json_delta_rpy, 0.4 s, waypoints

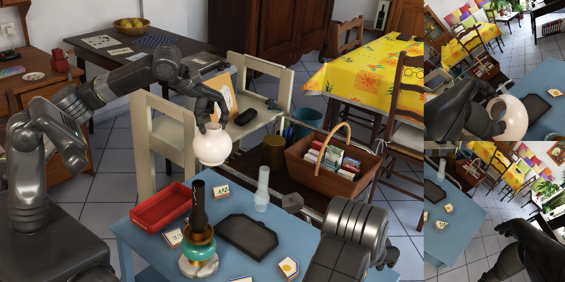R 362 -483 360, 0 0 -100, 100 0 0, 96, tips 15 -12 123, 21 106 124, 4 106 125, -13 107 122, -28 104 102. L 591 26 371, -5 -19 -98, -97 26 0, 42, tips 15 -17 124, 23 -75 126, 6 -74 125, -10 -42 56, -22 -41 51. Base. Camera -165 -614 919, 65 55 -51, 65 -76 2

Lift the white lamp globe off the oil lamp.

{"right": {"position": {"x": 0.1, "y": 0.1, "z": 0.0}}, "left": {"position": {"x": 85.0, "y": 44.3, "z": -139.4}, "rotation": {"roll": 0.4, "pitch": -0.5, "yaw": 7.8}, "grip": 0.29, "thumb": {"thumb_x": 0.8, "thumb_y": -21.4, "thumb_z": -4.1}, "index": {"index_x": -1.3, "index_y": 11.1, "index_z": -2.0}, "middle": {"middle_x": -0.2, "middle_y": 10.9, "middle_z": -3.1}, "ring": {"ring_x": -0.2, "ring_y": -0.2, "ring_z": -0.4}, "little": {"little_x": 0.7, "little_y": 0.8, "little_z": 0.9}}, "base": {"forward": 0.0, "left": -0.1, "turn_left": 0.0}}
